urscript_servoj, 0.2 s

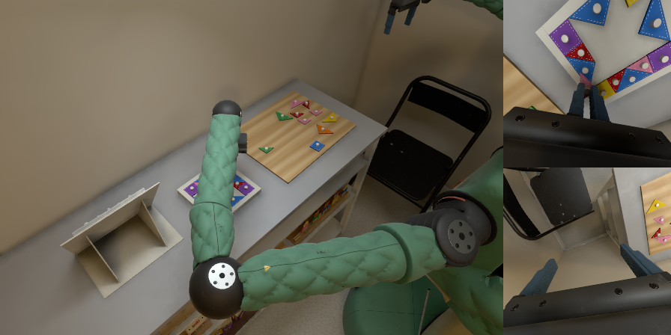R joints 120 55 -92 103 -68 108 -129, 698 -324 307, 0 0 -100, 0 100 0, 110. L joints 120 72 -114 113 100 -91 2, 667 464 72, 0 0 -100, 61 80 0, 10. Torso joints 456. Camera 5 847 912, 54 -38 -75, -58 -81 -1
servoj([2.0912, 0.9670, -1.6018, 1.7941, -1.1883, 1.8832, -2.2585]) # right
rq_move(0) # right
servoj([2.0913, 1.2648, -1.9849, 1.9731, 1.7370, -1.5846, 0.0270]) # left
rq_move(231) # left
set_torso([0.456])

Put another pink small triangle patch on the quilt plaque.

servoj([2.0848, 1.2797, -1.9776, 1.9539, 1.7319, -1.5954, -0.0975]) # left
rq_move(235) # left
